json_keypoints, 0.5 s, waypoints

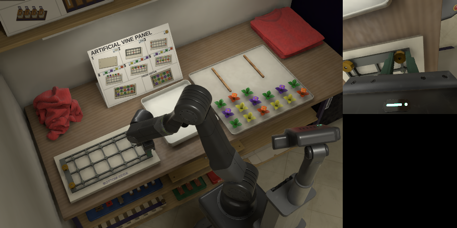R 448 198 44, 0 0 -100, -97 22 0, 25. Base. Camera -438 561 1520, 53 -30 -79, -55 -84 -5
{"arm": {"points": [448.4, 198.2, 164.5, 470.2, 192.7, 44.4, 426.0, 202.7, 44.5]}, "base": [0.0, 0.0, 0.000]}

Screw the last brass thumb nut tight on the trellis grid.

{"arm": {"points": [447.6, 198.3, 165.9, 473.6, 182.4, 46.0, 421.5, 212.7, 45.8]}}
